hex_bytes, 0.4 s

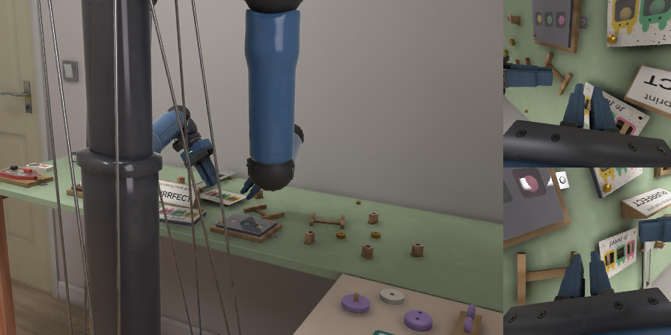R 2 448 1422, -49 82 29, -70 -57 43, 14. L -105 431 1469, 50 81 -30, -69 59 42, 14. Base. Camera 516, 1 25 97, 100 -3 0

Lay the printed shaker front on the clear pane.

5E2A1F9A78A17B383DDA850FAEB62475284685CD9D800800800
